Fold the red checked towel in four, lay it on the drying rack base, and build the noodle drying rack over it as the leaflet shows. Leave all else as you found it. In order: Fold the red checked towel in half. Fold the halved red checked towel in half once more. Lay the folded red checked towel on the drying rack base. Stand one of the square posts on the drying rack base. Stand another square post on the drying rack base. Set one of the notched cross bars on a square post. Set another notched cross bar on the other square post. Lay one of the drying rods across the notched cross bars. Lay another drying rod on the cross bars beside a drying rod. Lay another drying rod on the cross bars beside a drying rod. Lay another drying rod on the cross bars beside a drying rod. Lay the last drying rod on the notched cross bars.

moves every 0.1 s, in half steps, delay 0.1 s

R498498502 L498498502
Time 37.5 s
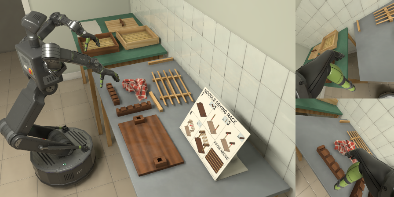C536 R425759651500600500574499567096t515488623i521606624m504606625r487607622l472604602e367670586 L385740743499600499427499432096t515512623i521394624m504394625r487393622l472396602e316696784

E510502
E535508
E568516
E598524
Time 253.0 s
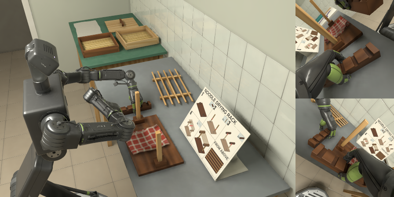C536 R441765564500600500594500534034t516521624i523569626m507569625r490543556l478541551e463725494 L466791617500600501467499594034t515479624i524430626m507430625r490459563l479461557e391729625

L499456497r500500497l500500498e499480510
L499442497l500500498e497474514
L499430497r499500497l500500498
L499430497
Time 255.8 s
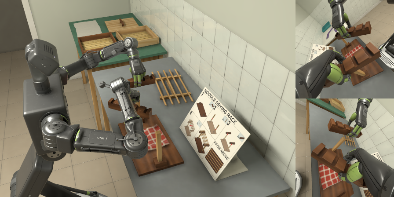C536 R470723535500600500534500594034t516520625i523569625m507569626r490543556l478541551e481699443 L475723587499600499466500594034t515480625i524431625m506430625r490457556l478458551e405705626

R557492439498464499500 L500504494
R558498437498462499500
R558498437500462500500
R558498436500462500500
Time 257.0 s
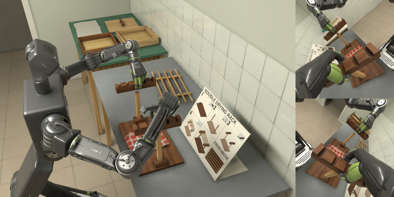C536 R503723501500600499466501594034t516520625i523569625m507569626r490543556l478541551e475704424 L475725585499600499466500594034t515480625i524431625m506430625r490457556l478458551e405707626

hold
R498496499500500500500
hold
Rt499509498
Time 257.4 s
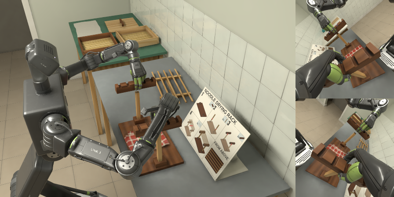C536 R503724501501600499465501594034t516520625i523569625m507569626r490543556l478541551e475705424 L475725585499600499466500594034t515480625i524431625m506430625r490457556l478458551e405707626

hold
hold
R496496501
hold
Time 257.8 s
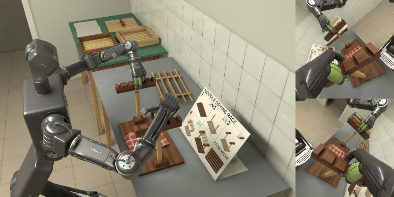C536 R503724501501600499465501594034t515520624i523569625m507569626r490543556l478541551e475705424 L475725585499600499466500594034t515480625i524431625m506430625r490457556l478458551e405707626

R496496501
hold
hold
hold
R499500497503502499500 L498500499501500498500
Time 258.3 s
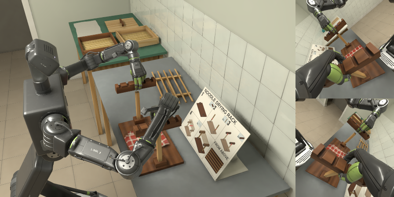C536 R503724501501600499465501594034t515520624i523569625m507569626r490543556l478541551e475705424 L475725585499600499466500594034t515480625i524431625m506430625r490457556l478458551e405707626

R498504495 L500506500
R498506493503504497500 L500510500503500499500
R498506495503504497500 L500512500
R498508495 L500512500
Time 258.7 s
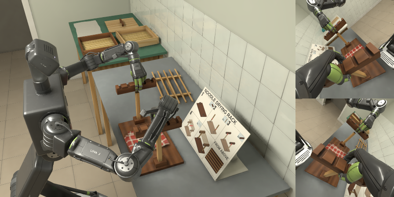C536 R503726500503600501467500594034t515520624i523569625m507569626r490543556l478541551e474706422 L476727585500600500466500594034t515480625i524431625m506430625r490457556l478458551e405707626

R497510497501502498500 L500514500503500499500
R498510499e498500495 L500512500
R498508499 L498510499
R496504499t501509499m500495498 L498508499
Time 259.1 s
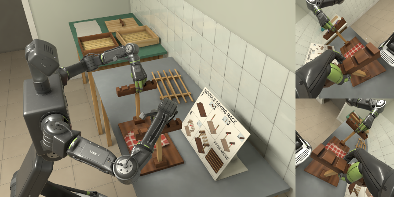C536 R503728500504600502468500595034t515520624i523569625m507569626r490543556l478541551e473707420 L476730585500600501466499594034t515480625i524431625m506430625r490457556l478458551e404709626

R496504499 L498510499
R498504499 L498508499
L498506499
L498502499
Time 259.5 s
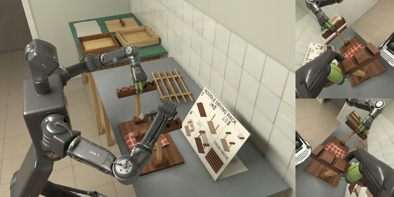C536 R503729500504600502468499595034t515520624i523569625m507569625r490543556l478541551e473707420 L476733585500600501466499594034t515480625i524431625m506430625r490457556l478458551e404710626

hold
hold
Rt502519496i499492498m499491497r500500501l500500501 Lt503481495i499509498m499508497r500500501l500500501
Rt503533490i498486496m499485494 L498502499t504468490i498516496m499514495r500500502
R498506499t504541484i498481494m499481492 L498506499t505460484i497520494m499518493r500500501
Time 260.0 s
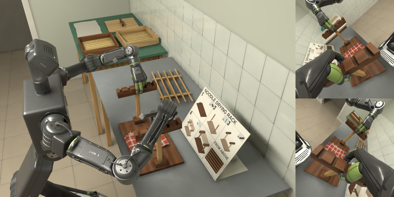C536 R503729500504600502468499595034t515520624i523569625m507569625r490543556l478541551e473707420 L476733585501600501466499594034t515479625i524431625m506430625r490457556l478458551e404710626

R498512499 L498512499i497521493
R498516499t504540484i498480494m499479492r500500499l501500499 L498518499t505460484i498522493m500519493r500500499l501500499
R498520499 L498522499m500519492
R498526499r500501499 L498526499t504460484r500499499
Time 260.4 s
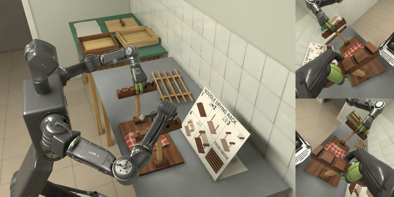C536 R503730500504600502468499595032t516522624i524569625m507569625r490543557l478541552e473708420 L476734585501600501466499594032t516477624i523431625m506431625r490457557l478458552e404711626

R498528499 L497528501
R498526499 L499528502
R498524499 L499526502
hold
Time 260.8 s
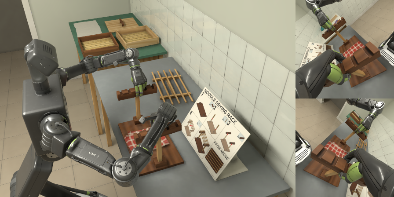C536 R503733500504600502468499595032t515522624i523569625m508569625r490543556l479541551e472709420 L476737585501600501466499594031t516478624i525431625m507431625r490457556l478458551e403712626

hold
L500520500
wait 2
L499518502
R501518498 L499516502
R501514498 L500512500
R498510499 L500510500
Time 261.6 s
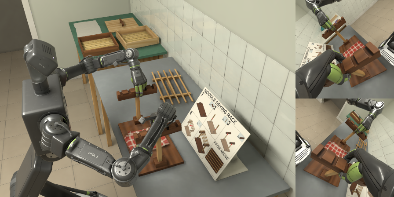C536 R503733500504600502468499595032t515522624i523569625m508569625r490543556l479541551e472709420 L476737585501600501466499594031t516478624i525431625m507431625r490457556l478458551e403713626

R498508499 L498506499
R498506499t503531490i498484496m498484494 Lt503469490i497517496m499514495
Rt501511498i499495499m499494499 L497504501t501489498i499506499m500505499
R498500499t500499500i500501500m500501500 L497500501t500501500i500499500m500499500
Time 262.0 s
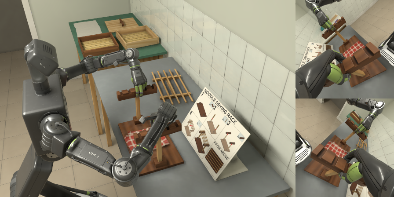C536 R503733500504600502468500595032t515522624i523569625m507569625r490543556l479541551e472709420 L476737585501600501466499594032t516478624i525431626m507431625r490457556l478458551e403712626

R498482499t500497500i500503500m501503500 L497482501t500503500i500497500m500497500
R498460499t500496500i500505500m501505500 L498460499t500504500i500495500m500495500
R496438499t500491500i500511500m500511500r500498503l500500503 L496438499t500510500i500489500m500488500r500502503l500502504
R494430498t500493500i500508500m499508500r500499503l500499503 L494430498t500507500i499491500m500492500r500501503l500501503
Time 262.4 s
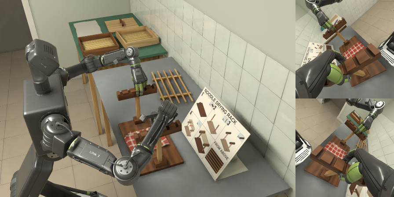C536 R503730500503600502468500595039t515519624i523572626m508573626r490543556l479541551e473708420 L476733585500600501466499594039t516481624i525428626m507427625r490457556l478458551e404711626

R496438499t500496500r500498506l501498506 L494440498t500503500i499495500r500502506l500500504
R498458499t500501500r500499504l500499504 L496458499r500500504l501501504e511476498
R500480500t500501500l500500503 L498478499r500500504l500500503e504486499
Rr500500502l500500502 Lr500500502l500500502e503496499
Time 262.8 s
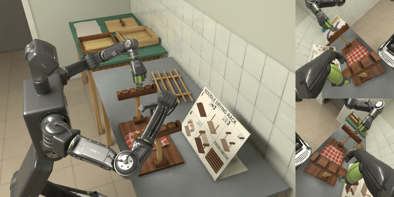C536 R503718500504600502468500595053t515512624i523580626m507580626r490541562l479540557e475702423 L476721585501600501466499594053t515488625i524419626m507419625r490459562l478460556e407705625

R498498499 Lr500500502l500500502
R496498499r500500502
Rr500500502l500500501 Lr500501501
Lr500501501l501501501
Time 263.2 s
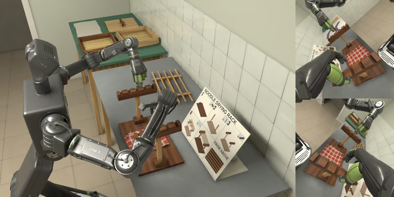C536 R503717500504600502468500595052t515513624i523580626m507580626r490541564l478540558e475702423 L476721585500600501466499594053t515487625i524419626m507419625r490459565l478460559e407704625

hold
L497500501
Rr500499501
hold
hold
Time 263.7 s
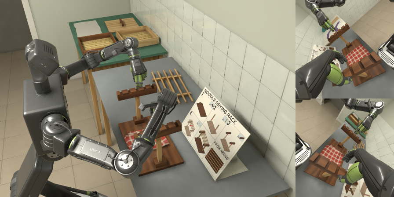C536 R503717500504600502468500595052t515513624i523580626m507580626r490540566l478540559e475702423 L476721585500600501466499594053t515487625i524419626m507419625r490460566l479461560e407705625

Li500499500
Lt499505501i499493501m499496501r500500503l500500501
Lt499514501i498485501m499488502r499499525l501502514
Lt500521499i498479499m498480501r496474550l499490538
Lt501518497i498487498m498480499r496447550l493459545
Li499491497r498438526l491439526
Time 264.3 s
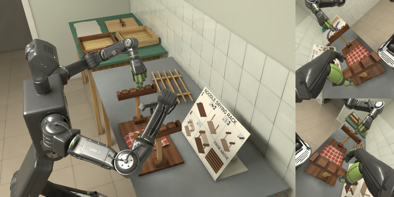C536 R503717500504600502468500595052t515513624i523580626m507580626r490540566l478540559e475702423 L476721585500600501466499594074t514498626i523407627m506410627r490461584l480464570e407705625

Lt500505499i499496499r501466505l495449503
Lr501483498l500476495
Lr500492498l501493497
Ll500496498
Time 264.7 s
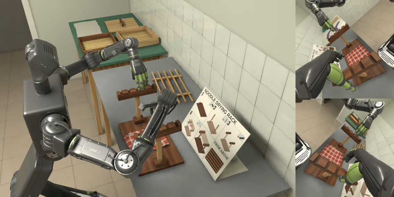C536 R503717500504600502468500595052t515513624i523580626m507580626r490540566l478540559e475702423 L476721585500600501466499594096t515513623i521394624m504394625r487399623l472399604e407705625

R500498494500502500500 L499496504500498500500t500488501i500512501m500512500r500511500l500509504
R504496482500506500500 L499496515500494500500t500483501l500509504
R512496466500512500500e490494475 L500494530499488497500t500485501i500512500m500511500r500512500l500510504
R519494445500520500500e480494459 L503492546499480496500t500487500i500511500m500512500r500511500l500513501
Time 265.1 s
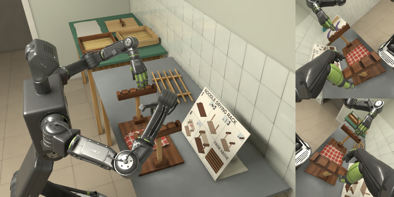C536 R504717499503600502470500595052t515513624i523580626m507580626r490540566l478540559e474702422 L476721587500600501464499593082t515501624i521405625m504404625r487404622l473407608e406704626

R527492427501528503500e476494454 L506490561499474496500t500486500i500512500m500512500r500511500l500511500
R535490413501532503500e467492444 L508486575499468496500t500487500i500512500m500512500r500512500l500508499
R538492403500536500500 L510488582499464497500t500489500i500512500m500512500r500512500l499510500
R539490399500538500500 L511486584499462496500t500491500i500512500m500512500r500512500l500511500
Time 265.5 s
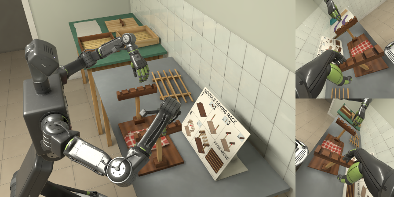C536 R510716484502600502489499599052t515513624i523580626m507581626r490540566l478540559e469700411 L478719600503600501447501585051t515484624i521419625m504418626r487418622l473421609e401703629

R539490401499538502500 L511488584498462495500t500491500i500512500m500513500r500512500l500505500
R539492401499536502500 L509488584499464496500t500497499i500502499m500502499r500507500l500501500
R539492401499536502500 L510494582499464496500t501484496i500509498m500505498r500505500l500502500
R539490401500538500500 L508500579500464494500t500498500i500502500m500502500e480494508
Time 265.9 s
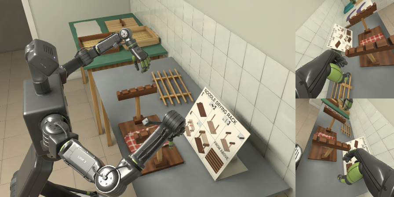C536 R519714462502600501517499599052t515513624i523580626m507581626r490540566l478540559e461699401 L481717618505600501426503567027t515474624i521432625m504432625r487432622l472430609e396702631

R538490403498538499500 L508514575500462494500t501486496i500509498m500506499e476500509
R538490403497536501500 L506528568499462496500t499505502i500499501m500501501e477508507
R537490405499536502500 L507544560498464495500t500494499i500503500m500502500
R536492409500534500500 L508558556498464495500t499508503i500496502m500499501
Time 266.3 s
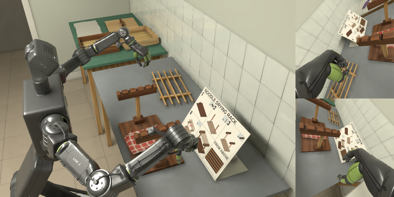C536 R527712441501600500543499590052t515513624i523580626m507581626r490540566l478540559e456697396 L483720634508600502410507543012t516464622i521439624m504436624r487434622l472432609e391702633

R531492422498528499500 L506566555499462496500t500506501
R522492442498522499500 L505566553499462496500
R512494464500516500500 L505568553499464496500
R504496482 L505568553499464496500
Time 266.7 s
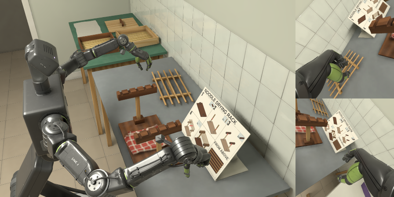C536 R534711424500600501562500579052t515513624i523580626m507581626r490540566l478540559e455695395 L485733646511599504402510517021t515471624i521435626m504435625r487434622l472432609e386707633

R500496494498502499500 L505568553499462496500
L506568551500462494500
R497498501 L506568551500464494500
L506566551499464496500
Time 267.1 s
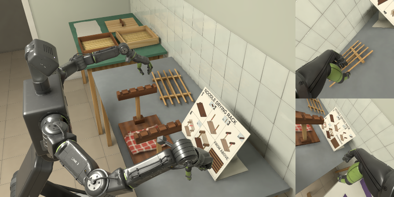C536 R535711421500600500565500576052t515513624i523580626m507581626r490540566l478540559e455695395 L486749658513599507401513489022t515472624i521435626m504435625r487434622l472432609e385712633

L504562548499466496500
L505556542499470496500e518512491
L503542533499476497500e518512489
L501524522501484498500e515510493
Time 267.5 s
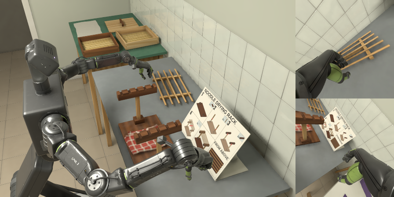C536 R535711421500600500565500576052t515513624i523580626m507581626r490540566l478540559e455695395 L488763668514599509408516465022t515472624i521435626m504435625r487434622l472432609e388716631

L499514510501490498500
L498504506
hold
hold
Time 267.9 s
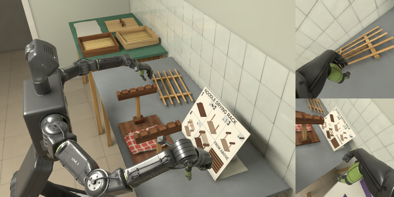C536 R535711421500600500565500576052t515513624i523580626m507581626r490540566l478540559e455695395 L488767672514598510411517457022t515472624i521435626m504435625r487434622l472432609e389718630

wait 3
L498496499
hold
hold
L498498499
hold
B500502498
B502509493
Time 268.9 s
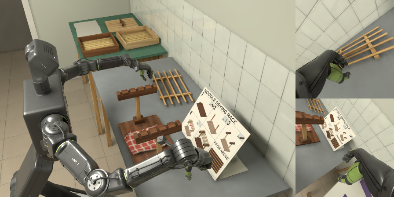C536 R535711421500600500565500576052t515513624i523580626m507581626r490540566l478540559e455695395 L489767672514598510411517457022t515472624i521435626m504435625r487434622l472432609e389718630

B504520485
B506531476
B509540469
B511548463
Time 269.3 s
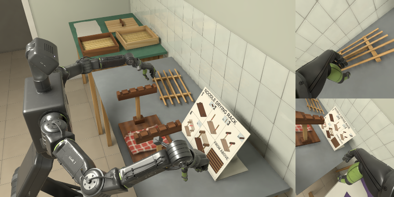C536 R531711421500600501568500573052t515513624i523580626m507581626r490540566l478540559e450695400 L495766673515598510409517461022t515472624i521435626m504435625r487434622l472432609e394718637

B512554458
B513558454
B514560453
B514561452
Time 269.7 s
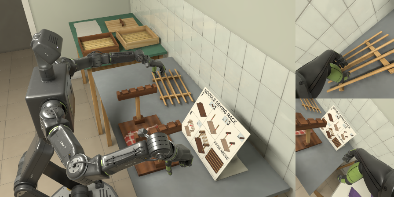C536 R518711427500600500576500565052t515513624i523580626m507581626r490540566l478540559e435695414 L513767681516598508405517473022t515472624i521435626m504435625r487434622l472432609e408718657

B514560452
B514558454
B513554458
B511547463
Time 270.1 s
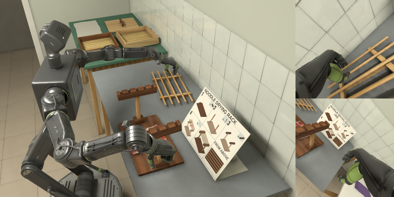C536 R503711434500600500585500553052t515513624i523580626m507581626r490540566l478540559e419695433 L535767687517598505402517486022t515472624i521435626m504435625r487434622l472432609e428718677

B508539469
B506531476
B504522483
B502511491
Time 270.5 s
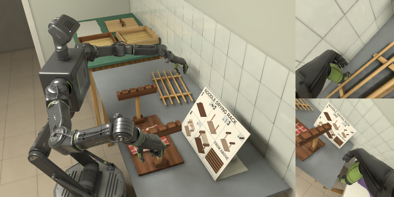C536 R494711440500600500590500545052t515513624i523580626m507581626r490540566l478540559e410695448 L550767689517599503402517496022t515472624i521435626m504435625r487434622l472432609e443718689

hold
hold
hold
hold
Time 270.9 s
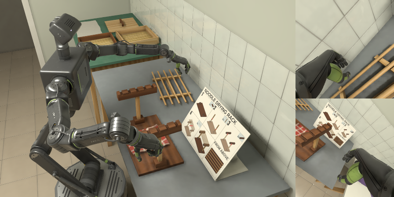C536 R492711440500600500590500543052t515513624i523580626m507581626r490540566l478540559e409695450 L552766688517598504402517498022t515472624i521435626m504435625r487434622l472432609e445718691

hold
hold
hold
hold
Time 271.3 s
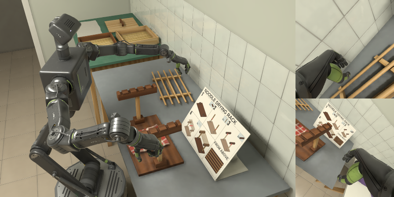C536 R493711441500600500590500543052t515513624i523580626m507581626r490540566l478540559e409695450 L552767688517598503402517497022t515472624i521435626m504435625r487434622l472432609e445718691

L498498498
L498504500
L498514500
L500526500
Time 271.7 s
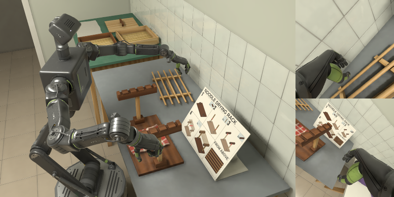C536 R493711441500600500590500543052t515513624i523580626m507581626r490540566l478540559e409695450 L553767688517598503402517498022t515472624i521435626m504435625r487434622l472432609e445718691

L502534498
L502538498
L500536498
L500528498
